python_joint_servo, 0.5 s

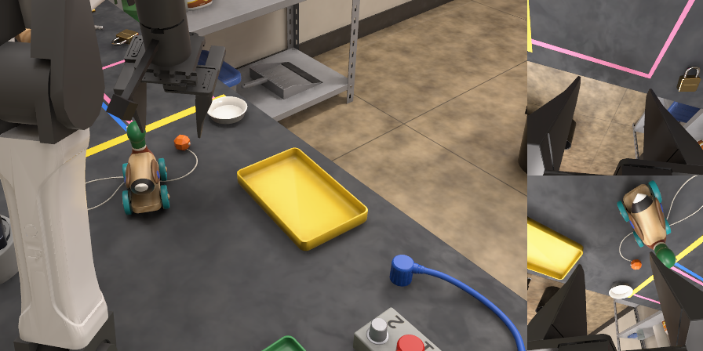R joints 50 17 79 74 86 -4, 276 -28 145, 6 18 -98, -82 58 5, 75. L joints -15 19 76 83 89 -1, 370 382 147, 4 -1 -100, -25 97 -2, 75. Camera 109 -657 578, 33 70 -64, 89 -46 -4
right.servo_j([0.875, 0.293, 1.376, 1.289, 1.504, -0.071])
right.gripper.move(0.075)
left.servo_j([-0.268, 0.335, 1.324, 1.449, 1.550, -0.013])
left.gripper.move(0.075)

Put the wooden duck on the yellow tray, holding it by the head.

right.servo_j([1.100, 0.443, 1.194, 1.268, 1.531, -0.108])
